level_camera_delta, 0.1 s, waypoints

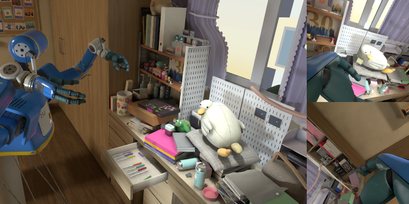R -234 310 797, 89 17 42, 41 12 -91, 96, tips 15 -12 123, 21 106 124, 4 106 125. L -147 395 1362, 38 51 -78, -84 -17 -52, 30, tips 15 -13 125, 15 -74 126, 6 -43 74. Base. Camera 1034, 2 39 92, 100 -6 0

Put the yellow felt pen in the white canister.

R500501500500500500500 L501544497514513496489t500491500i500506500m500500500 B500500500
